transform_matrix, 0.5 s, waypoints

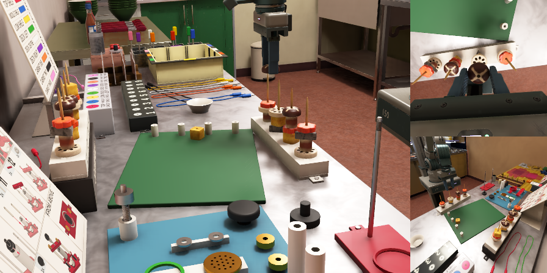R 455 -59 190, 0 0 -100, 6 -100 0, 39. Base. Camera 690 975 422, -7 -93 -35, -99 10 -5
matrix: 0.998 0.056 -0.001 0.455 0.056 -0.998 0.004 -0.059 -0.001 -0.004 -1.000 0.190; gripper: 0.039
base: 0.000 0.000 0.000

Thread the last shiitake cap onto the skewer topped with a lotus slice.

matrix: 0.998 0.058 -0.006 0.435 0.058 -0.998 0.002 -0.059 -0.006 -0.003 -1.000 0.170; gripper: 0.037
